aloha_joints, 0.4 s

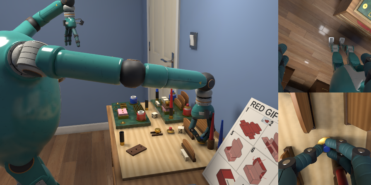R joints 67 64 -67 41 94 -77 22, 525 -553 43, 0 0 -100, 84 -54 0, 3, tips 0 -11 145, 12 9 146, -12 11 146. L joints 97 79 -50 112 -63 112 -27, 358 253 383, 0 -1 -100, 0 -100 1, 126, tips 0 75 145, 12 -74 147, -12 -74 147. Torso joints 484. Base. Camera -181 -1047 507, 59 75 -31, 78 -62 -3
[1.692, 1.371, -0.866, 1.947, -1.098, 1.949, -0.472, 1.00, 0.000, 0.075, 0.145, 0.012, -0.074, 0.147, -0.012, -0.074, 0.147, 1.161, 1.118, -1.166, 0.710, 1.644, -1.346, 0.381, 0.03, 0.000, -0.011, 0.145, 0.012, 0.009, 0.146, -0.012, 0.011, 0.146, 0.484, 0.000, 0.000, 0.000]

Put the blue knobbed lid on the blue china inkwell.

[1.691, 1.372, -0.866, 1.947, -1.098, 1.949, -0.472, 1.00, 0.000, 0.075, 0.145, 0.012, -0.074, 0.147, -0.012, -0.074, 0.147, 1.192, 1.197, -1.150, 0.854, 1.635, -1.403, 0.466, 0.00, 0.000, -0.008, 0.143, 0.012, 0.007, 0.145, -0.012, 0.007, 0.145, 0.485, 0.000, 0.000, 0.000]
